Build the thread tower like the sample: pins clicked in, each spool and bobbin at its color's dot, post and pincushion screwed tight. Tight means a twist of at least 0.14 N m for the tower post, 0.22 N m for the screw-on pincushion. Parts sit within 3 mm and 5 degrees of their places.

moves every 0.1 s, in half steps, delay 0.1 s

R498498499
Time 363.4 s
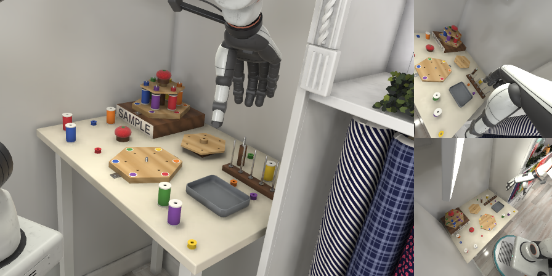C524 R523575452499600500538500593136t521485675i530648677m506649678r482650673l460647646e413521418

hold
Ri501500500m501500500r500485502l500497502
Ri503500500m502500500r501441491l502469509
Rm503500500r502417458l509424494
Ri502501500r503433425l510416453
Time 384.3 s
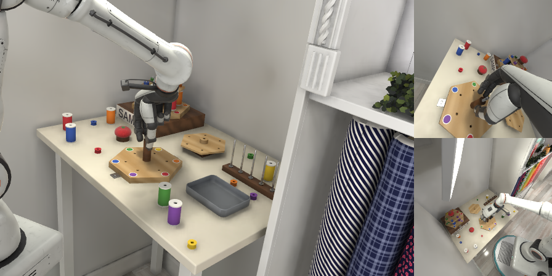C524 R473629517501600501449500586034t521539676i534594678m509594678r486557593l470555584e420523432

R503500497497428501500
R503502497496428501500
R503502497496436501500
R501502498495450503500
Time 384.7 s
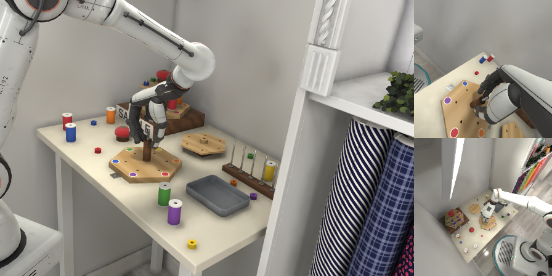C524 R474629517501600502412500548034t521539676i534594678m509594678r486557593l470555584e431528443

R501500496495470503500
hold
R499500497498498499500
hold
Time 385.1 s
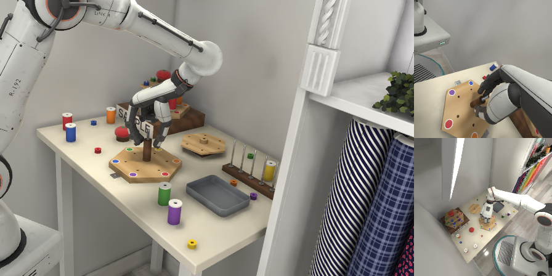C524 R474629517500600500405500531034t521539676i534594678m509594678r486557593l470555584e434530446

Rm500498500
Rt500504501i500497501m500495500
Rm500495500
Rt500505500i500495500m500495500
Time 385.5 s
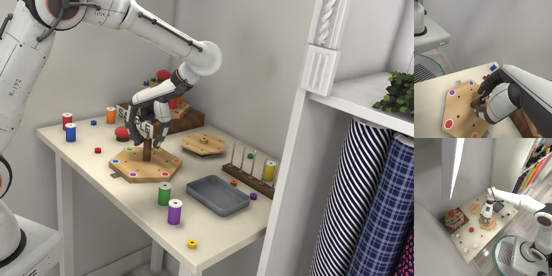C524 R474629517500600500405500531032t521539677i534593678m509592678r486557593l470555584e434530446

Rt500506500i500493500m500495500
Rt500506500i500494500m500495500
Rt500501500i500494500m500495500
Rt500499499i500493499m500499499
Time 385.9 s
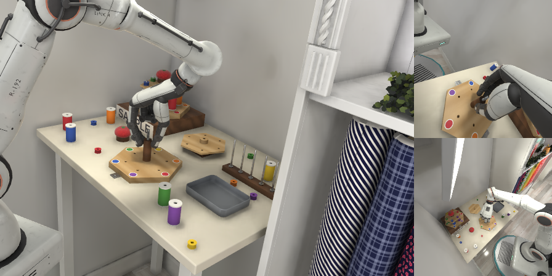C524 R474629517500600500405500531019t522545677i534585679m509585678r486557593l470555584e434530446

Ri500494499m500500499
Rt500506499i500498499m500497499
Rt501516496i499496498m499492497r500500497l500501498
Rt502523494i498492497m499489496r500500496l501500496
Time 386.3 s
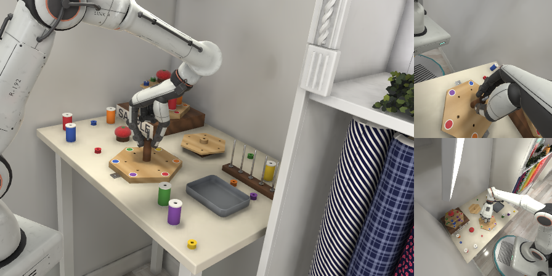C524 R474629517500600500405500531016t521545677i534581678m509584678r486557593l470555584e434530446

Rt502522493i498491497m499488495r500500496l501501496
R499498497500510500500r500500496l501501496
R499498497500524500500r500500496l501501496
R496498499500556500500i498491497r500501496
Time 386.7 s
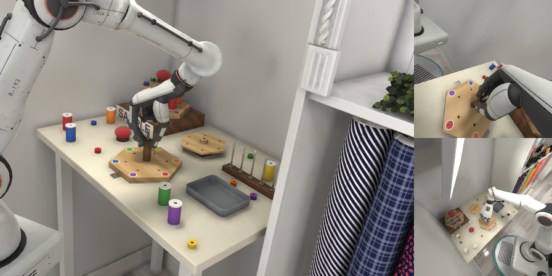C524 R474629516500600500407500536013t522548676i534580678m508584678r486557588l470557579e433530445

R496500499500588500500t502523492i497490496m500487494r500501496l500501497
R494500498503602499500t502526491i497488496m500486494r499501496l500501497
R494500498503604497500t503529489i497487495m499485493r499501496l500501497
R496500499503594497500l500501497
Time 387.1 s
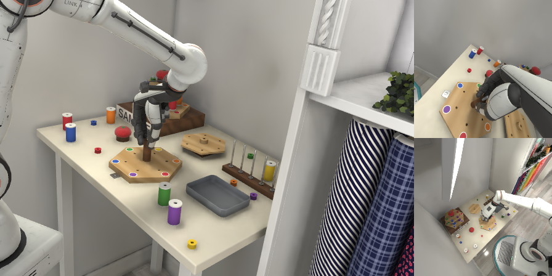C524 R474629517499600499447501585013t521548676i534580678m509584678r486558583l470558575e423524435

R496500499503580499500r500502498l500501498
R496500499503572499500
R496500499501562496500
R496500499501548496500r499502499
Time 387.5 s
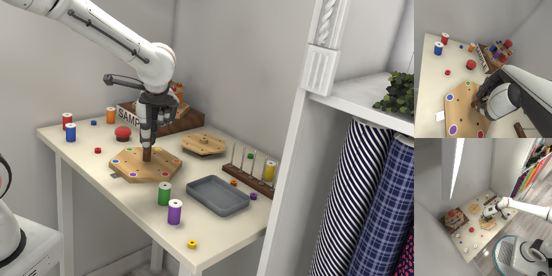C524 R473629517499600500509501600012t521548676i534580678m508584678r486560580l469559572e406520421

R496500499501540498500
R498500499501538498500
R498500499501538498500
R496500499499536497500
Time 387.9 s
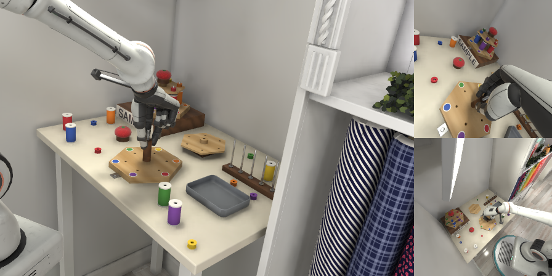C524 R473629517499600500535500594012t521548676i534580678m508584678r485561580l469559572e402520418

R498500499498534499500
R498500499500532500500
R498500499500532500500
R496500501500530500500
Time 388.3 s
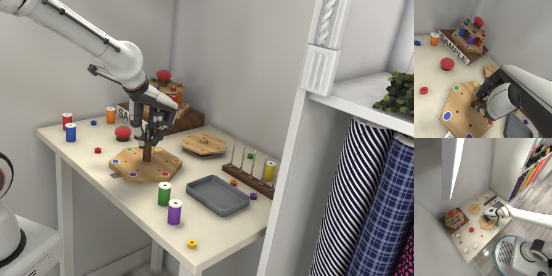C524 R473629517499600500558500581012t521549676i534580678m508584678r485561580l469559572e399520415

R496500501498530499500
R496500501498530499500
R497500501498534499500
R497500501500540500500
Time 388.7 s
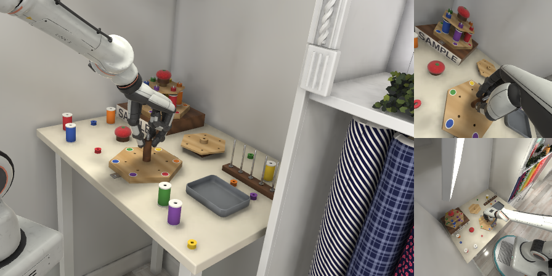C524 R474629517499600500576500565012t521549676i534580678m508584678r485561580l469559572e399520414

R497500501500544500500
R497500501498546499500
R499500502498546499500
R500500500497562501500
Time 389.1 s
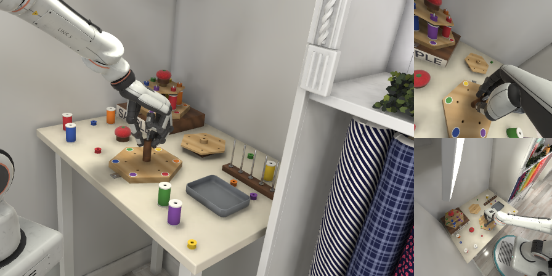C524 R474629518500600501593500537012t521549676i534580678m508584678r485561580l469559572e401520416

R500500500497582501500
R502500501497596501500t503527490i497486494m500484493
R502498501497600501500
R503498499497604501500
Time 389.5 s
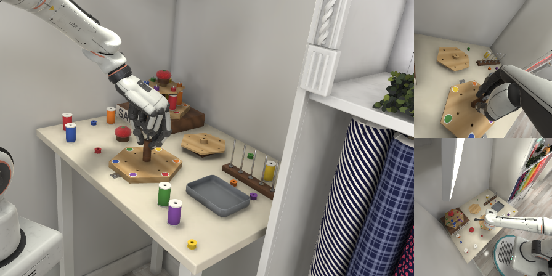C524 R474629518500600501594500465012t521548676i534580677m508584678r485561580l469559572e408522435

R503498499497604501500
R503498499497606501500
R503496499497608501500
R503496497499606502500
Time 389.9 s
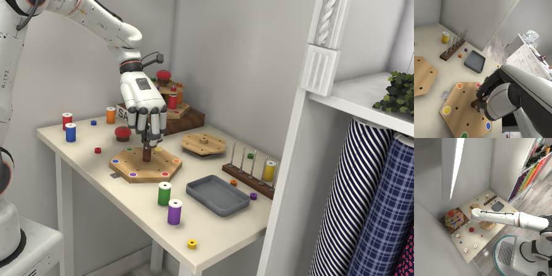C524 R474630518501600500540500408012t521548676i534580677m508584678r485561580l469559572e418530455

R503496497499606502500
R501496496501608503500
R501496496501608503500
R501496496502608501500
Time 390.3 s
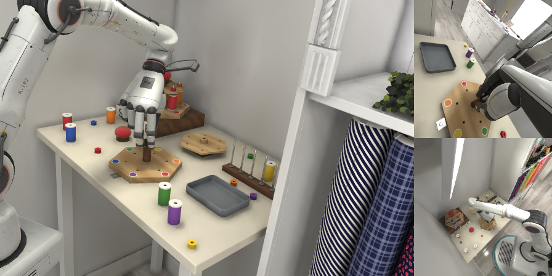C524 R475630517501600500461500408012t521548676i534580677m508584678r485561580l469559572e430538464

R499496496502604501500
R499496496502598501500
R499496496501582503500
R499496497504560501500
